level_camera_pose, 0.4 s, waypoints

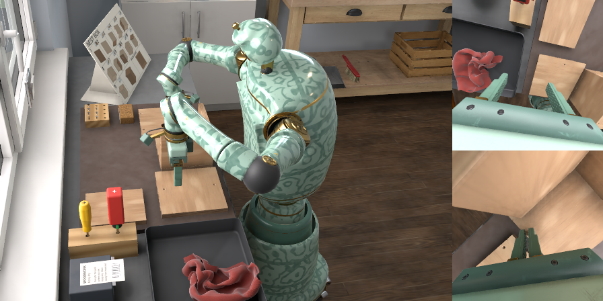R -77 1149 1668, 32 94 -12, -30 -2 -95, 6. L -85 978 1209, 0 100 0, -18 0 98, 80. Base. Camera 1215, 3 59 80, 100 -6 0
R481787667532594488470498405006 L479745552500600500482500598080 B500500500

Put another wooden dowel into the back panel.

R480788667532594488470498405000
